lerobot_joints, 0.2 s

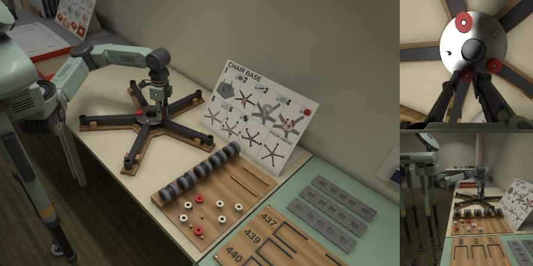R joints -44 95 73 117 77 102 163, 629 -107 81, 0 -1 -100, 85 52 0, 26. Torso joints 531. Base. Camera 40 -884 828, 55 51 -66, 72 -70 6
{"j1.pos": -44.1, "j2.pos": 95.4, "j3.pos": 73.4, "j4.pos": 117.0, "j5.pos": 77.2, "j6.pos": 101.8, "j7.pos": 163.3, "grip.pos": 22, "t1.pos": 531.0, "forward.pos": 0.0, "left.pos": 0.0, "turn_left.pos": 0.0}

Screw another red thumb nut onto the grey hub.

{"j1.pos": -44.3, "j2.pos": 95.5, "j3.pos": 73.4, "j4.pos": 117.3, "j5.pos": 77.5, "j6.pos": 101.9, "j7.pos": 163.6, "grip.pos": 14, "t1.pos": 531.0, "forward.pos": 0.0, "left.pos": 0.0, "turn_left.pos": 0.0}
